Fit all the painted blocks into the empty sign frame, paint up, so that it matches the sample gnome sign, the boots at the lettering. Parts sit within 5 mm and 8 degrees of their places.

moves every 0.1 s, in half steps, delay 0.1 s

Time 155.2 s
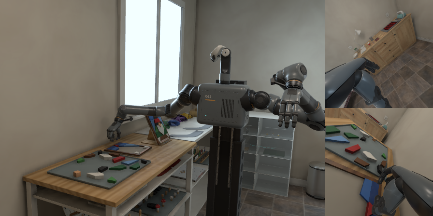C509 R414633721502600500429501429017t517523608i526570609m506544574r487540566e516580738 L622551520500600501547499588096t517513622i529394623m506393625r482393621e692560581

R446498446503570501500
R451498442501570504500
R456498438501570504500e484544455
R460502436501570504500
R462506433503570501500
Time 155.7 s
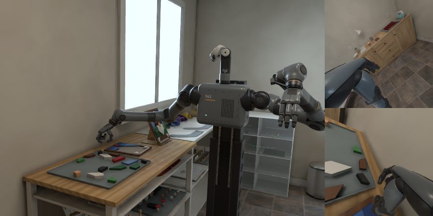C509 R401633706501600499401501488017t517523608i526570609m506544574r487540566e511589728 L622551520500600501547499588096t517513622i529394623m506393625r482393621e692559581

R471510432503570501500
R474512429503572501500
R481512432503568501500
R487508436503562503500
R491508445503552501500
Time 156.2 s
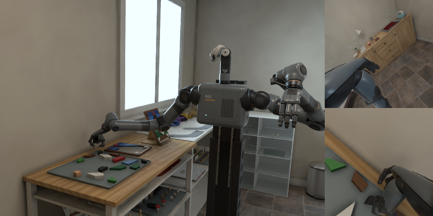C509 R394636688501600499414501551017t517523608i526570609m506544574r487540566e500598706 L622551520500600501547499588096t517513622i529394623m506393625r482393621e692560581

R496508457502540499500
R499508470503528501500
R500510483503516501500
R499508492500508500500
R501504497
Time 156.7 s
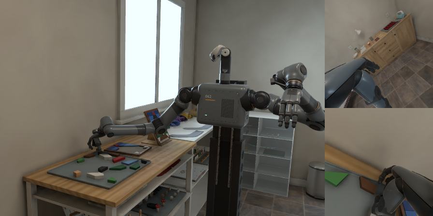C509 R393639681500600500429500570017t517523608i526570609m506544574r487540566e496599695 L622551520500600501547499588096t517513622i529394623m506393625r482393621e692560581

hold
hold
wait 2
R493504499
R487508499
R475514497
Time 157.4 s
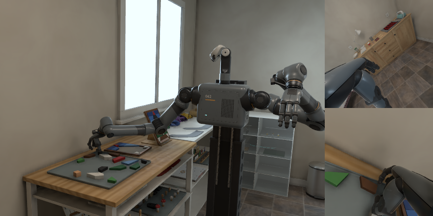C509 R393639681500600500428501570017t517523608i526570609m506544574r487540566e495598694 L622551520500600501547499588096t517513622i529394623m506393625r482393621e692560581

R469520497503498501500
R475526497
R486528497
R493522499
R498514501498500501500
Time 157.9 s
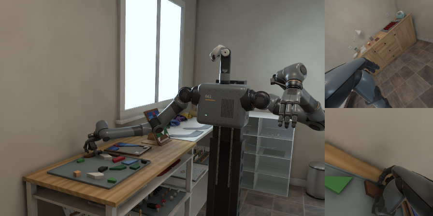C509 R387646680500600501428500569017t517523608i526570609m506544574r487540566e491596690 L622551520500600501547499588096t517513622i529394623m506393625r482393621e692560581

hold
hold
hold
Rt501503500i500497500
Rt500505500i499494500
hold
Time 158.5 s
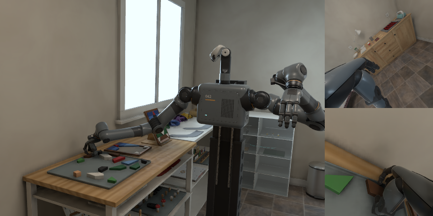C509 R387647680500600500428500569015t517524608i526569609m506544574r487540566e491596690 L622551520500600501547499588096t517513622i529394623m506393625r482393621e692560581

Rt500501499i500499499
Ri500498498
Rt501502498i500496497m500500497r500500497
Ri500496499
Rt501503499m500500497r500500497
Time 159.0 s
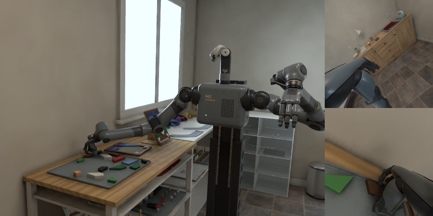C509 R387647680500600500428500569012t517526607i526566608m506544572r487540564e491596690 L622551520500600501547499588096t517513622i529394623m506393625r482393621e692559581

Rm500500497r500500497
Rm500500497r500500497
Rm500500497r500500497
Ri500496499m500500497r500500497
R500496500e498492505 L500492500e500494500
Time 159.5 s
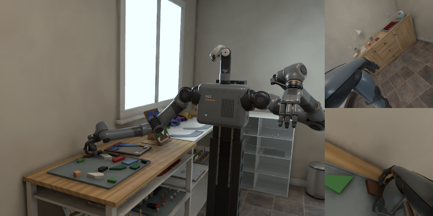C509 R387647680500600500428500569012t517526607i526566609m506544568r487540560e491596690 L622551520500600501547499588096t517513622i529394623m506393625r482393621e692560581

R500484500m500500497r500501499e498480505 L500482500e500482500
R500468500e500468500 L500468500e500468500
R500458500e499460498 L500458500e500460500
R500448500r500501499e498456501 L501450502e499452496
R500446500e499458503 L501448502e499452496
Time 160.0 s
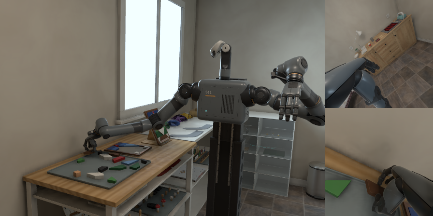C509 R387638680500600500428500569012t517526607i526566609m506544565r487541559e491588691 L622542520500600501547499588096t517513622i529394623m506393625r482393621e692550580

R500454500e500460500 L500454500e499456498
R500460500e500460500 L500460500e500460500
R500464500e500460500 L500464500e501462502
R500462500e500460500 L500462500e500462500
R500460500e500460500 L500460500e500460500
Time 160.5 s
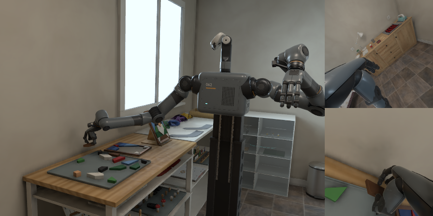C509 R387626680500600500428500569012t517526607i526566609m506544565r487542558e491576691 L622530520500600501547499588096t517513622i529394623m506393625r482393621e692539580

R500458500e500460500 L500460500e500460500
R500460500e500460500 L500460500e500462500
R500462500e500460500 L502462499e500462500
R500462500e500460500 L502462499e501462502
R500460500e500460500 L500462500e500460500
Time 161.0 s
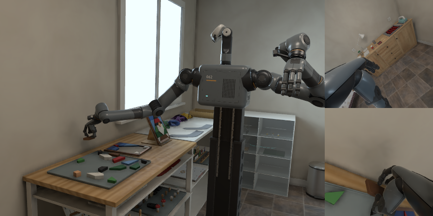C509 R387615680500600500428500569012t517526607i526566609m506544565r487542558e491565691 L622519520500600501547499588096t517513622i529394623m506393625r482393621e692528580

R500460500e500460500 L500460500e500460500
R500464500e501460497 L500464500e501462502
R500474500e501462497 L501474502e502470506
Re502478499 L501488502
R500496500 L500496500
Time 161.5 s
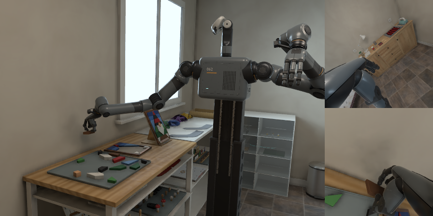C509 R387607680500600500428500569012t517526607i526566609m506544565r487542558e491556691 L622511520500600501547499588096t517513622i529394623m506393625r482393621e692519581

hold
R500498500
hold
hold
R504500505500496500500
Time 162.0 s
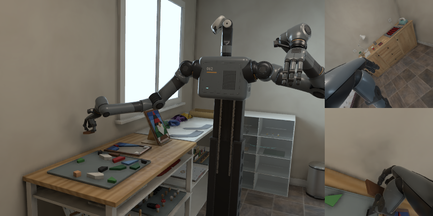C509 R387607680500600500428500569012t517526607i526566609m506544565r487542558e491556691 L622511520500600501547499588096t517513622i529394623m506393625r482393621e692519581

R510500509500488500500
R520502518500476500500
R529504525500466500500
R540506536500452500500
R552506544498440501500
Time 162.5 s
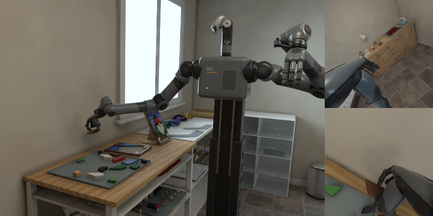C509 R393608686500600501412500547012t517526607i526566609m506544565r487542558e500559704 L622511520500600501547499588096t517513622i529394623m506393625r482393621e692519581

R560506547497432499500
R562506548499428498500
R561508545500428500500e557452600
R563514544498426501500e548436597
R564518541497426499500e532424586
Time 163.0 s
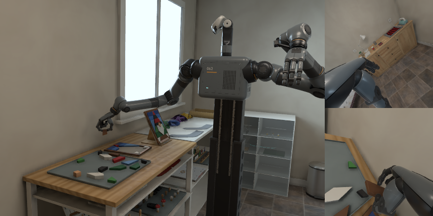C509 R409610699499600501402500482012t518526607i526566609m506544565r487542558e518550731 L622511520500600501547499588096t517513622i529394623m506393625r482393621e692519581

R564522541499426498500e516418573
R562522538499426498500e503420555
R564524535499426498500e497440536
R563522533497426499500e500470517
R561520529497426499500e501498502
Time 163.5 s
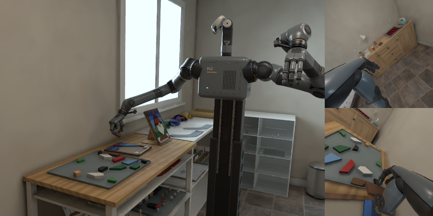C509 R427616709499600501436500423012t518526607i526566609m506544565r487542558e520534744 L622511520500600501547499588096t517513622i529394623m506393625r482393621e692519581

R562520527499426498500
R562522525499426496500t499502500i500496498
R563524522499424496500
R561524519499424498500
R561528519499426498500t500504499i499495498
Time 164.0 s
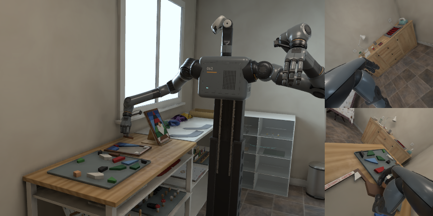C509 R444622715499600500502500400012t516526608i526565609m506544565r487542558e519536742 L622511520500600501547499588096t517513622i529394623m506393625r482393621e692519581

R561534517499426498500
R562536514501426497500e477500490
R561538512501426497500e477498492
R556536510501430497500
R551532508502434499500
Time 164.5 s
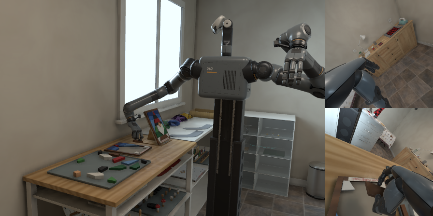C509 R461632718499600500565500424012t516526608i526565609m506544565r487542558e514536740 L622511520500600501547499588096t517513622i529394623m506393625r482393621e692519581

R541530505502446499500
R531530503501460497500
R518526501499478498500
R506518500500492500500
R502512499
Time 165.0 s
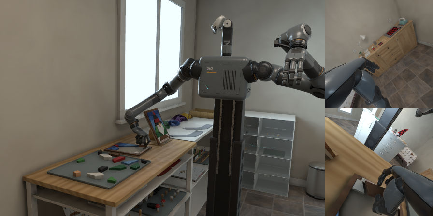C509 R468640719500600500586500448012t516526608i526565609m506544565r487542558e513538738 L622511520500600501547499588096t517513622i529394623m506393625r482393621e692519581

hold
hold
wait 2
R501498502
R501496502
R503494501
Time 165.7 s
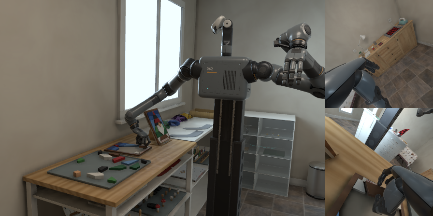C509 R468640719500600500586500448012t516526608i526565609m506544565r487542558e513539738 L622511520500600501547499588096t517513622i529394623m506393625r482393621e692519581

R505492502500498500500
hold
R501500502t502505498i500496499
R500506500
R500508500
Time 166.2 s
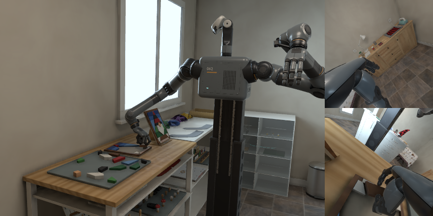C509 R468639720500600500586500449012t517526608i526565609m506544565r487542558e513538739 L622511520500600501547499588096t517513622i529394623m506393625r482393621e692519581

R500508500
R500508500
R500508500
R500506500
R500506500
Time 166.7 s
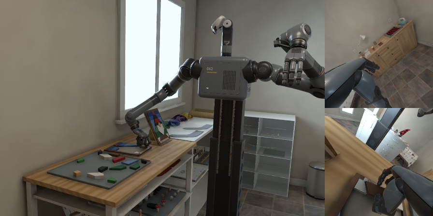C509 R468642720500600500586500449012t517526608i526565610m506544565r487542558e513539737 L622511520500600501547499588096t517513622i529394623m506393625r482393621e692519581

R500506500
R500506500
R501508497
R500508496
R499506496
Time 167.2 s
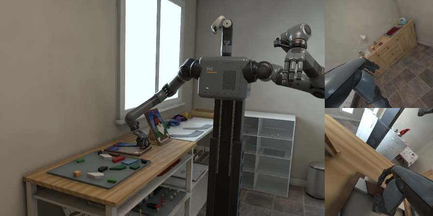C509 R468644719500600500586500449012t517526608i526565610m506544565r487542558e512541736 L622511520500600501547499588096t517513622i529394623m506393625r482393621e692519581

R499506498
R503504501
R506502504
R507500506
R504500505
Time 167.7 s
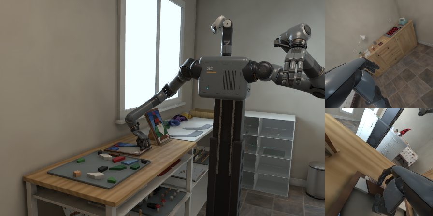C509 R469645719500600500586500449012t517526608i526565610m506544565r487542558e513541736 L622511520500600501547499588096t517513622i529394623m506393625r482393621e692519581

R503500503
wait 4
Rt500503499i500497499
Rt500501500i500499500
Rt500499500i500501500
Rt500498500i500502500
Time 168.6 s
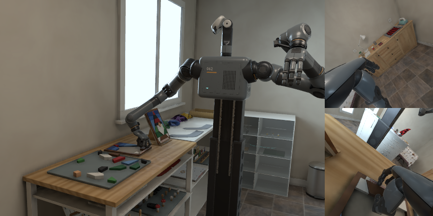C509 R469645720500600500586500449012t517525608i526565610m506544565r487542558e513541736 L622511520500600501547499588096t517513622i529394623m506393625r482393621e692519581

Rt500497500i500503500
hold
Rt501500500i500502500m500500503r500499503
Rm500500506r500499505
Rm500499507r500498506
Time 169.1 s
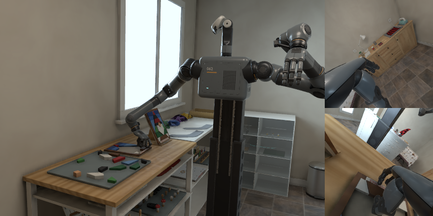C509 R470645720500600500586500449016t517523608i526568610m506544568r487541560e513541736 L622511520500600501547499588096t517513622i529394623m506393625r482393621e692519581

Rt500501499i500500499m500500506r500499505
Rm500500504r500500504
hold
hold
R500488500t500498500i500502500
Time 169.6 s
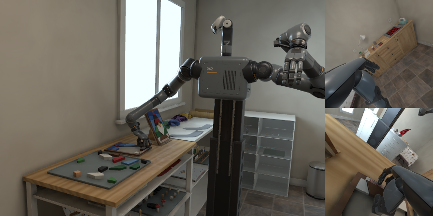C509 R470645720500600500586500449015t517524607i526568609m506544574r487541566e513541736 L622511520500600501547499588096t517513622i529394623m506393625r482393621e692519581

R498478501500504500500
R490476502500518500500
R478478500500534500500m500500501
R466482501500550500500
R455486501500564500500
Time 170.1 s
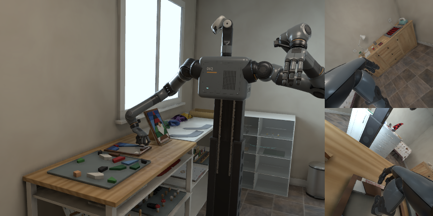C509 R466639720500600500575500434018t517522607i526570609m506543575r487541566e515539738 L622511520500600501547499588096t517513622i529394623m506393625r482393621e692519581

R452488498500570500500
R455488494500572500500e513502506
R455488494498574501500e518498508
R457488494498572501500
R460488490500572500500
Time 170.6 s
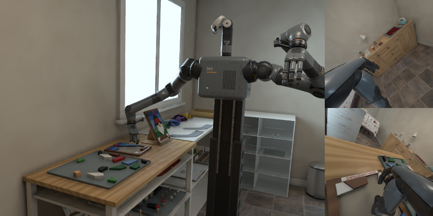C509 R452635719501600500510500401018t517522607i526570609m506543575r487541566e519540739 L622511520500600501547499588096t517513622i529394623m506393625r482393621e692519581

R460488486501574502500
R462492485501572502500
R463496483501572502500
R465498482501574502500
R468500480501574502500
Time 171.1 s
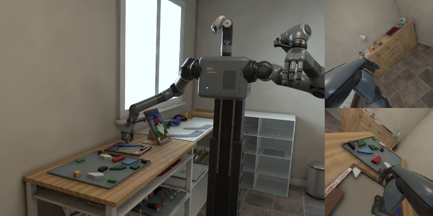C509 R441633715501600500443501418018t517522607i526570609m506544575r487541566e527540742 L622511520500600501547499588096t517513622i529394623m506393625r482393621e692519581

R472500479501570502500e536524492
R473498474499566503500e549560467
R471496471499570503500e555586437
R471496471501572502500e549594413
R475498471503572503500e537592399
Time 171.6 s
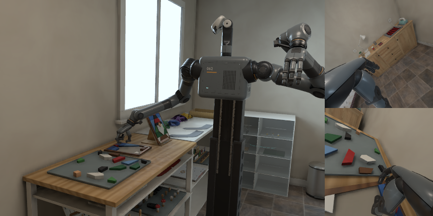C509 R433633709501600499404500471018t517522607i526570609m506544575r487541566e538556731 L622511520500600501547499588096t517513622i529394623m506393625r482393621e692519581

R477500470504574500500e518574405
R481500469502576499500e497548428
R481498469503574501500e480528450
R483498468503572501500e468520457
R485496467503574501500e461522447
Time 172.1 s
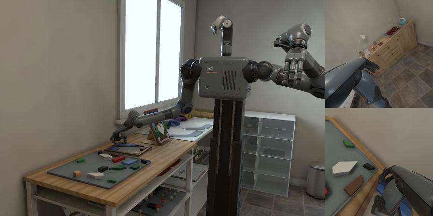C509 R428633702500600499408501540018t517522607i526570609m506544575r487541566e537568713 L622511520500600501547499588096t517513622i529394623m506393625r482393621e692519581

R487498468504576500500e458526428
R491500467504574499500
R492502464502574499500
R495504465502574499500
R497506467502574499500
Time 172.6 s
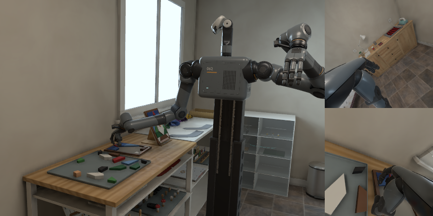C509 R426634693500600499457501590018t517522607i526570609m506544575r487541566e524573691 L622511519500600501547499588096t517513622i529394623m506393625r482393621e692519581

R500506468502574499500
R502506467502574499500
R504506466502574499500
R506506467501570497500
R509506473501562497500
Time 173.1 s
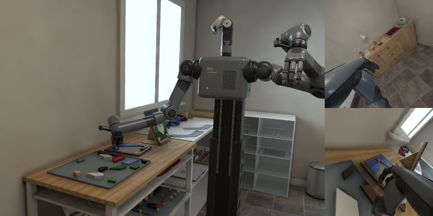C509 R427636684500600500524500597018t517522607i526570609m506544575r487541566e508568671 L622511520500600501547499588096t517513622i529394623m506393625r482393621e692519581

R509506479500552500500
R509506484500540500500
R506508489499526498500
R502508495500512500500
R501506497500506500500
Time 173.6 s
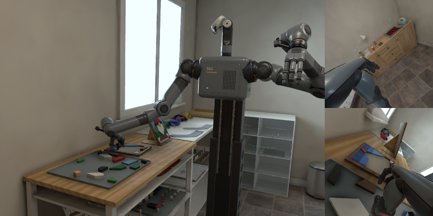C509 R429638680500600500555500584018t517522607i526570609m506544575r487541566e499563664 L622511520500600501547499588096t517513622i529394623m506393625r482393621e692519581

hold
hold
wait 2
R499504507
R497510514
R494516524500498500500
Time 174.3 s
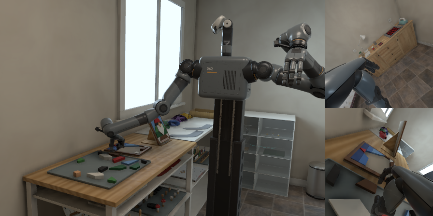C509 R429640681500600500556500583018t517522607i526570609m506544575r487541566e498562665 L622511520500600501547499588096t517513622i529394623m506393625r482393621e692519581

R494522528
R494528524
R496528517
R499522507
R501514502
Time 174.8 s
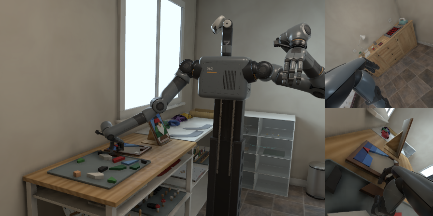C509 R428647686500600500555500584018t517522607i526570609m506544575r487541566e493558666 L622511520500600501547499588096t517513622i529394623m506393625r482393621e692519581

hold
R500500500
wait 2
Rt500503500i500497500
Rt500505500i500495500
hold
